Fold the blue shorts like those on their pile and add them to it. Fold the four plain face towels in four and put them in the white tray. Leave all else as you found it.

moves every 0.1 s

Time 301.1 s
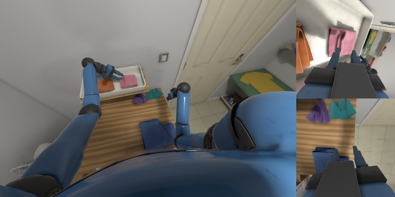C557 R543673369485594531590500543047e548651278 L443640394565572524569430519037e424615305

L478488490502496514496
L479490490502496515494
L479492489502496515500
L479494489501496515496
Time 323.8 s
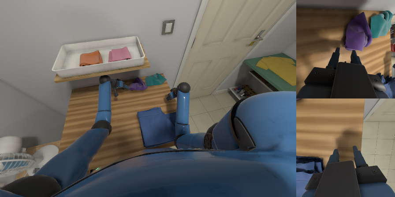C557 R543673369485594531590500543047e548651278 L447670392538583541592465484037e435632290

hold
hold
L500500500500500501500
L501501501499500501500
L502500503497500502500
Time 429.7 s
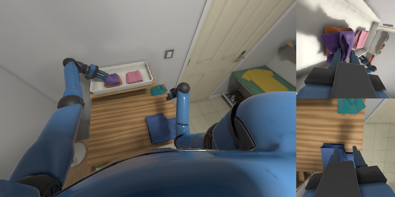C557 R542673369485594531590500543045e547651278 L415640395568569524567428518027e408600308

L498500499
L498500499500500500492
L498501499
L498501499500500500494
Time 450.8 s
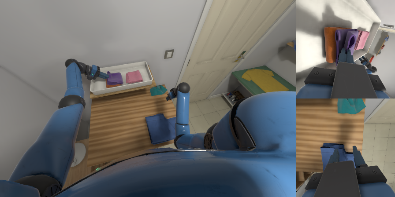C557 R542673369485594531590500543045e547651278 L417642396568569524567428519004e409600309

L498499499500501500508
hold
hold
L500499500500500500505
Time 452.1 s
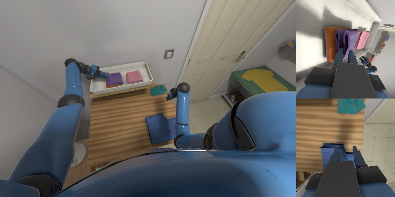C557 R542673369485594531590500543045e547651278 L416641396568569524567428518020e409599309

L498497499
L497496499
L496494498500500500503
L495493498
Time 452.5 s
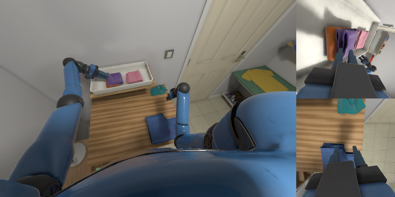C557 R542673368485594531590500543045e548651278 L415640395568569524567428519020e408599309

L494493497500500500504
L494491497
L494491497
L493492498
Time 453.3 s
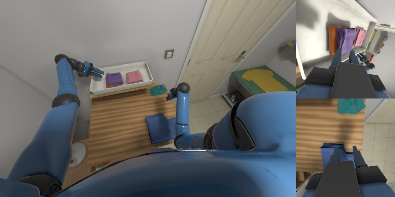C557 R542673369485594531590500543045e548651278 L409633394568569524567428519028e405596308

L496493498501500501503
L497494499504498506500
L498496498507496511500
L501495495508496514500
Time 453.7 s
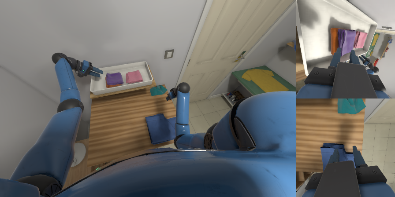C557 R542673368485594531590500543045e548651277 L407630393558575532574435516031e407604305

L503494491508496514500
L504495488509495514500
L504495486509495514504
L506494483508496514500
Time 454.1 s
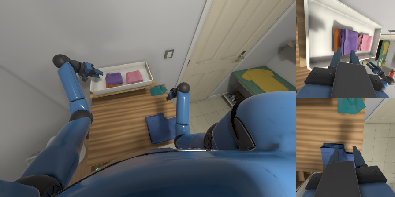C557 R542673369485594531590500543045e547651278 L409628387538580545586451515031e414618298

L508494481508496514500
L509495480508496514500
L510494480507496513505
L510494482506497510500
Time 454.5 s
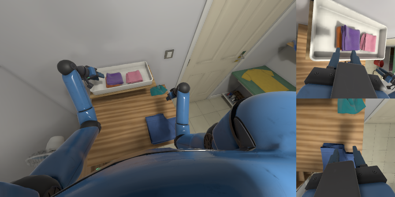C557 R542673369485594531590500543045e547651278 L413625378518580556593468516036e422630290

L509496485505498508500
L507498488504498507500
L505498492502499505500
L502499496501500502500
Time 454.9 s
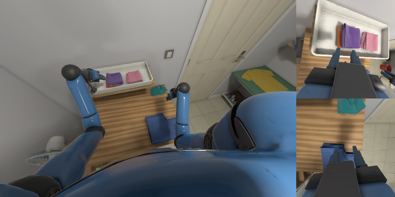C557 R542673369485594531590500543045e547651278 L416624374510579561595475517036e427635285

hold
L500500500
hold
hold
hold
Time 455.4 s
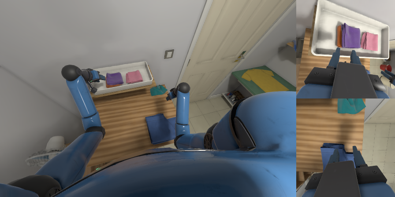C557 R542673369485594531590500543045e548651278 L416624374510579561595475517036e427635285

L503500502499499501500
L507500505498499502496
L510500508498499503500
L513501510497499503491
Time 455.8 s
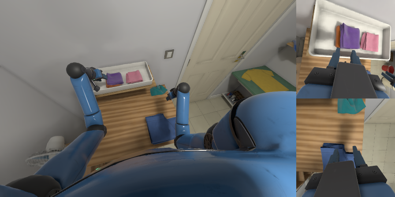C557 R542673369485594531590500543045e548651278 L419625376506581559596479519034e429634287

L516501512496499504500
L519501514496498505494
L521501516496497506500
L521502516495498507495
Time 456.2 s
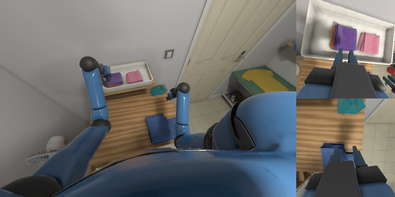C557 R542673369485594531590500543045e548651278 L428625383498585553597488523016e435630293

L520502515494498507500
L518503514494498506495
L516503513494498505500
L514503511493498505500
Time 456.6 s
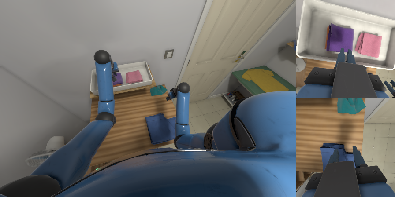C557 R542673368485594531590500543045e547651278 L435627389489589544596499526011e441624299

L514504509492498504500
L514506509491499503500
L514507509490499502500
L513508509490499502497
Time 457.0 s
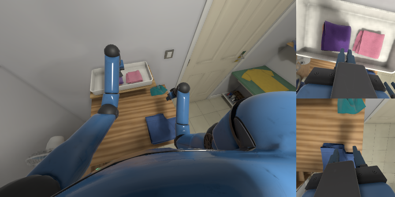C557 R542673369485594531590500543045e547651278 L441630394484594530596507528011e446616306

L512510508490499502500
L511511507490499502496
L510511506490499502500
L509512505491499502497
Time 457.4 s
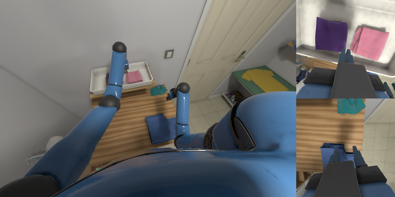C557 R542673368485594531590500543045e547651278 L446635397481597515595515528000e450606312

L508514504491499502497
L507515503490500502500
L505515501491500502500
L502516499493499501500
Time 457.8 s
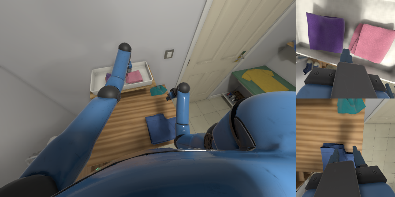C557 R542673368485594531590500543045e547651277 L448642398478597501594521526000e452593318

L501519499
L501520500
L501520500500500500500
L500517500
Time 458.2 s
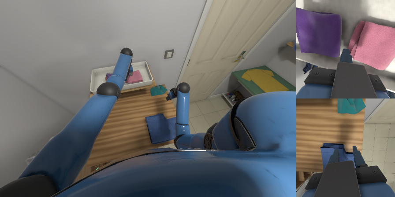C557 R542673369485594531590500543045e548651278 L449651398477597499594522526000e453589319

L500513500
L500510500
L500505500
hold
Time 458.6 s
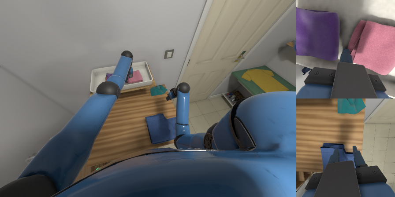C557 R542673368485594531590500543045e547651278 L449655398478597499594522526000e453588320

hold
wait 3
L500500500
hold
L500500500
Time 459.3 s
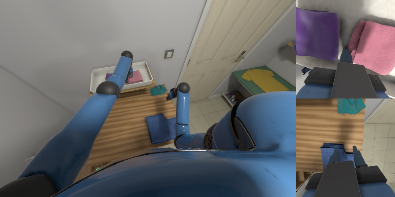C557 R542673368485594531590500543045e547651278 L449655398478597499594522526000e453588320

hold
hold
hold
L501500500
L502500500
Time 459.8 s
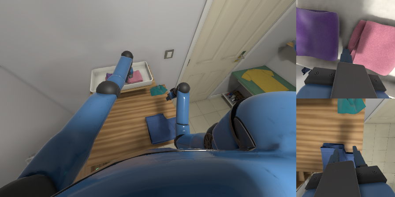C557 R542673369485594531590500543045e548651278 L449655398478597499594522526000e453588320

L503500500
L504500501
L504500501
L504500500
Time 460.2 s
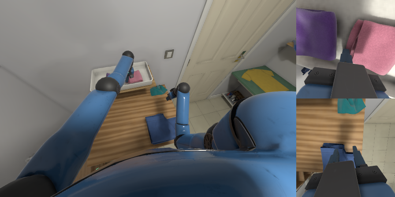C557 R542673369485594531590500543045e547651278 L450655398478597499594522526000e454583321

L503500499
L502500500
L501500500
hold
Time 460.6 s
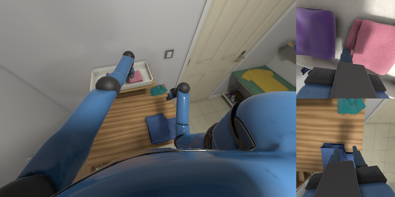C557 R542673369485594531590500543045e548651278 L451655398478597499594522526000e454582321

hold
L501500501502500498500
L501500501504501495500
L499501499505501494500
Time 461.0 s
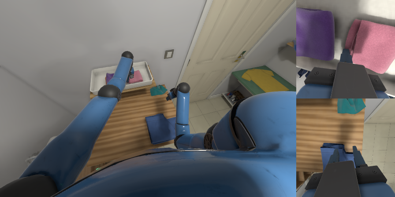C557 R542673368485594531590500543045e547651278 L451655399482598503595516526000e453592318

L498499499506500493500
L498499499506500493500
hold
L501500500501500498500
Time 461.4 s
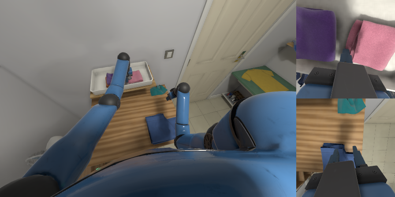C557 R542673369485594531590500543045e548651278 L451655399490599510596507527000e450604314

L501500500
L500500500500500500500
hold
L500500500
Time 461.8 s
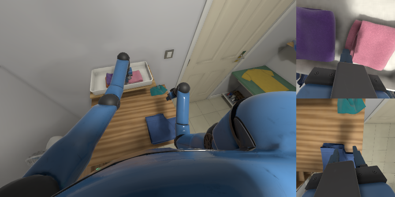C557 R542673368485594531590500543045e547651278 L451655399490599510596507527000e450604313

hold
L500500499
L500501499
L500501500
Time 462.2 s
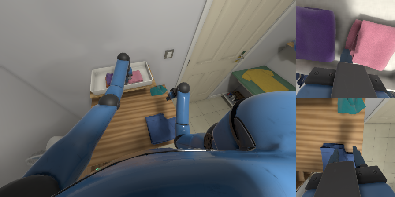C557 R542673369485594531590500543045e548651278 L451655399490599510596507527000e450604313

hold
hold
hold
L501501500
L503501500
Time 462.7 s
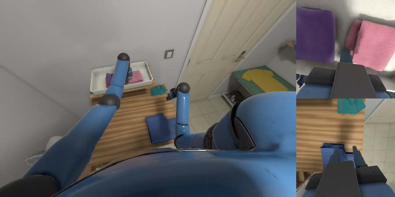C557 R542673369485594531590500543045e548651278 L452656399490599510596507527000e450604314

L503500500
L503500501
L504500501
L504500501
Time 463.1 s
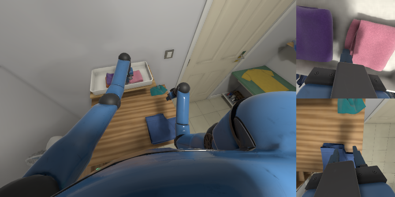C557 R542673369485594531590500543045e548651278 L453656399490599510596507527000e451603314

L503500501
L503500500
L502501500
hold
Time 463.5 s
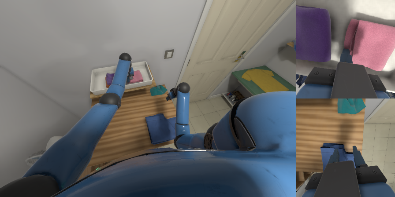C557 R542673369485594531590500543045e548651278 L454656399490599510596507527000e451602314

hold
L500499500
L500493500
L500487500
L501484500500500499500
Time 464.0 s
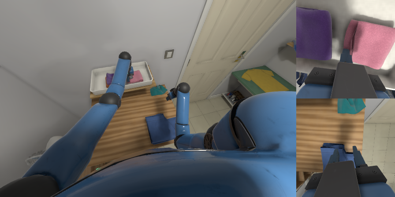C557 R542673368485594531590500543045e548651278 L454653399490599510596507527000e451602314

L503485501500500497500
L508489503501500493500
L513494506501500491500
L516496509501500490500
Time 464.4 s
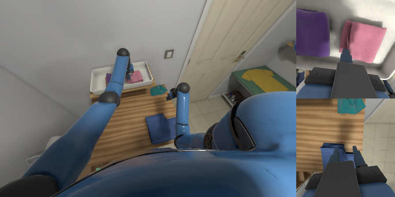C557 R542673369485594531590500543045e547651278 L457649401499599511596498527000e450600316

L518498510501500490500
L517501509501500492500
L514503508501500494500
L509508506501500496500
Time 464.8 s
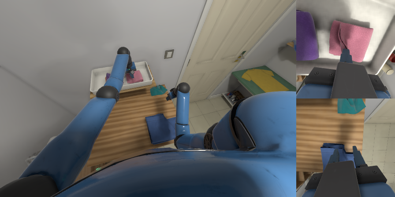C557 R542673368485594531590500543045e548651278 L464649405510599512596487527000e451593318

L505512503
L502508501
L500503500
hold
